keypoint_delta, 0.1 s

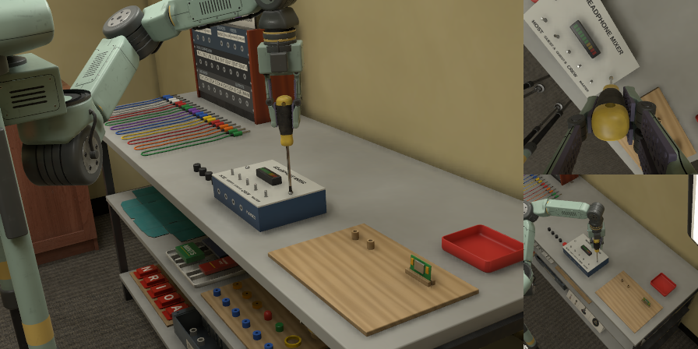R 18 351 1293, -1 100 0, 99 0 -13, 30. Base. Camera 576, -3 34 94, 100 8 0

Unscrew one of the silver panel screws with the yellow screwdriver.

R500502499514500479486500521
